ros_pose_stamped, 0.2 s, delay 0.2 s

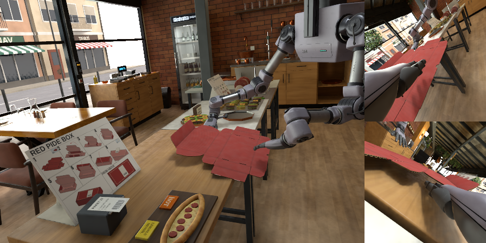R 534 -339 766, 20 24 -95, 60 74 31, 29, tips 55 104 74, 30 143 97, 5 153 102, -20 145 97, -44 122 85. L 462 195 814, 3 -18 -98, -12 98 -19, 30, tips 56 -104 74, 30 -143 96, 5 -153 102, -20 -145 97, -44 -122 85. Base. Camera 1126 1108 1339, -26 -93 -27, -95 30 -11
right_pose: {position: {x: 0.5336, y: -0.3391, z: 0.7660}, orientation: {x: 0.329, y: 0.931, z: 0.150, w: 0.052}}
right_gripper: {position: 0.0290}
right_thumb: {thumb_x: 0.0553, thumb_y: 0.1041, thumb_z: 0.0742}
right_index: {index_x: 0.0303, index_y: 0.1429, index_z: 0.0972}
right_middle: {middle_x: 0.0050, middle_y: 0.1533, middle_z: 0.1019}
right_ring: {ring_x: -0.0201, ring_y: 0.1448, ring_z: 0.0972}
right_little: {little_x: -0.0443, little_y: 0.1221, little_z: 0.0852}
left_pose: {position: {x: 0.4618, y: 0.1949, z: 0.8140}, orientation: {x: -0.062, y: 0.994, z: -0.093, w: 0.009}}
left_gripper: {position: 0.0296}
left_thumb: {thumb_x: 0.0558, thumb_y: -0.1036, thumb_z: 0.0743}
left_index: {index_x: 0.0303, index_y: -0.1431, index_z: 0.0964}
left_middle: {middle_x: 0.0050, middle_y: -0.1533, middle_z: 0.1023}
left_ring: {ring_x: -0.0201, ring_y: -0.1449, ring_z: 0.0974}
left_little: {little_x: -0.0442, little_y: -0.1217, little_z: 0.0849}
base: {forward: 0.0000, left: 0.0000, turn_left: 0.000}

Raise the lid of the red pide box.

right_pose: {position: {x: 0.5344, y: -0.3405, z: 0.7667}, orientation: {x: 0.329, y: 0.931, z: 0.149, w: 0.053}}
right_thumb: {thumb_x: 0.0554, thumb_y: 0.1040, thumb_z: 0.0741}
right_index: {index_x: 0.0303, index_y: 0.1439, index_z: 0.0962}
right_middle: {middle_x: 0.0050, middle_y: 0.1529, middle_z: 0.1024}
right_ring: {ring_x: -0.0199, ring_y: 0.1442, ring_z: 0.0979}
right_little: {little_x: -0.0444, little_y: 0.1221, little_z: 0.0852}
left_pose: {position: {x: 0.5231, y: 0.1260, z: 0.8176}, orientation: {x: -0.061, y: 0.994, z: -0.094, w: 0.008}}
left_gripper: {position: 0.0298}
left_index: {index_x: 0.0303, index_y: -0.1435, index_z: 0.0961}
left_middle: {middle_x: 0.0050, middle_y: -0.1535, middle_z: 0.1023}
left_ring: {ring_x: -0.0200, ring_y: -0.1443, ring_z: 0.0977}
left_little: {little_x: -0.0441, little_y: -0.1217, little_z: 0.0849}
